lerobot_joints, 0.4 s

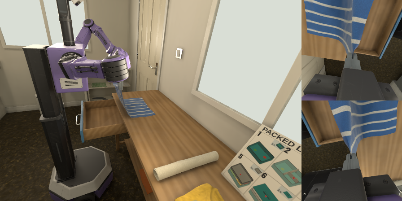R joints 106 60 85 140 -43 -109 25, 324 -158 1028, 0 0 -100, 100 -1 0, 3. L joints 155 39 40 139 -37 -70 -3, 326 148 1027, 0 0 -100, -100 1 0, 3. Torso joints 771. Base. Camera 138 -1013 1357, 40 81 -43, 91 -40 9
{"right_j1.pos": 106.3, "right_j2.pos": 59.8, "right_j3.pos": 85.0, "right_j4.pos": 139.9, "right_j5.pos": -42.9, "right_j6.pos": -108.9, "right_j7.pos": 25.3, "right_grip.pos": 3, "left_j1.pos": 154.6, "left_j2.pos": 39.0, "left_j3.pos": 39.6, "left_j4.pos": 138.8, "left_j5.pos": -36.5, "left_j6.pos": -69.9, "left_j7.pos": -3.1, "left_grip.pos": 3, "t1.pos": 771.2, "forward.pos": 0.0, "left.pos": 0.0, "turn_left.pos": 0.0}

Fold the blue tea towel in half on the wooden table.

{"right_j1.pos": 95.5, "right_j2.pos": 54.6, "right_j3.pos": 82.4, "right_j4.pos": 125.1, "right_j5.pos": -55.6, "right_j6.pos": -103.9, "right_j7.pos": 13.4, "right_grip.pos": 1, "left_j1.pos": 137.6, "left_j2.pos": 31.9, "left_j3.pos": 38.3, "left_j4.pos": 123.3, "left_j5.pos": -44.8, "left_j6.pos": -64.2, "left_j7.pos": -9.6, "left_grip.pos": 0, "t1.pos": 771.4, "forward.pos": 0.0, "left.pos": 0.0, "turn_left.pos": 0.0}
